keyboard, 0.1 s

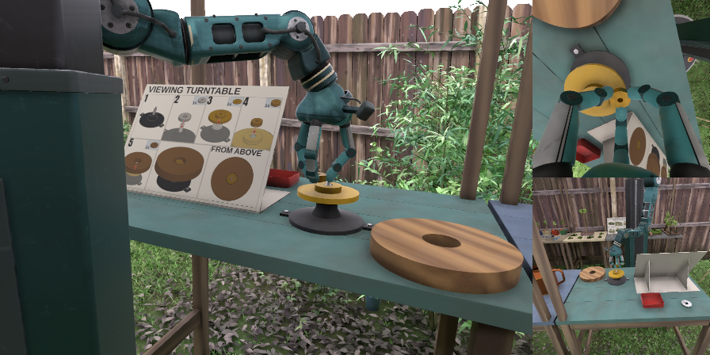R 97 133 637, -4 100 0, -99 -4 -9, 24, tips 0 -22 151, 17 10 151, -17 10 151. Base. Camera 239, 1 22 98, 100 -3 0

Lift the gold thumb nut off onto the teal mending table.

> a11 f14 s15 e3 x15 thumb 0 2 -1 index -2 -1 -2 middle 2 -1 -2
